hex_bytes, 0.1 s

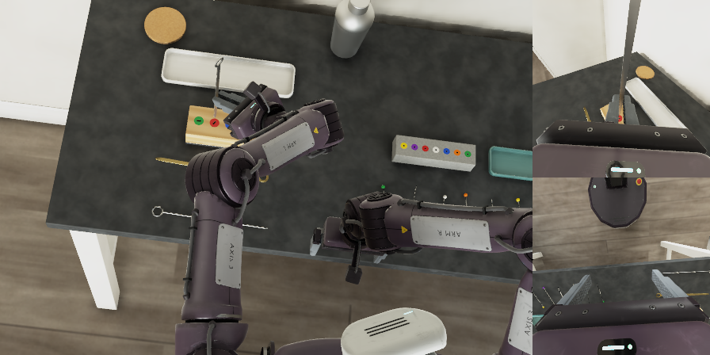R 297 1535 480, 0 100 0, -100 0 10, 110. L 60 1560 801, -63 54 55, 66 0 75, 7. Camera 1747, 9 92 38, 100 -10 0

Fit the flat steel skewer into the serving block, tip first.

8028047FF8008008000007C780982381F8157FDFFC
